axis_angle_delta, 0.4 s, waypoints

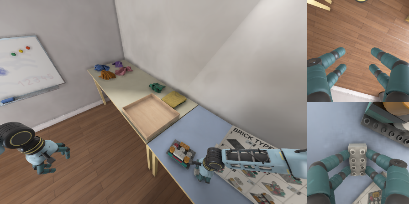R 313 -281 22, 0 0 -100, 97 -26 0, 24, tips 18 -20 129, 19 20 130, -19 21 130, -19 -20 130. L 328 420 222, 1 0 -100, -86 51 -1, 45, tips 18 31 131, 19 -30 131, -19 -31 131, -19 30 131. Base. Camera 136 -2 740, 74 -2 -67, -3 -100 0

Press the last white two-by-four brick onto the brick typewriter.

right position: 0.2 0.4 4.1; rotation: 0.24 0.00 -0.97 0.2; gripper: 1.0; thumb: 0.0 2.9 -1.5; index: 0.0 -4.2 -2.8; middle: 0.0 -4.3 -2.8; ring: 0.0 4.2 -2.8
left position: 0.0 0.0 0.0; gripper: 4.5; thumb: 0.0 0.0 0.0; index: 0.0 0.0 0.0; middle: 0.0 0.0 0.0; ring: 0.0 0.0 0.0
base: 0.0 0.0 0.0
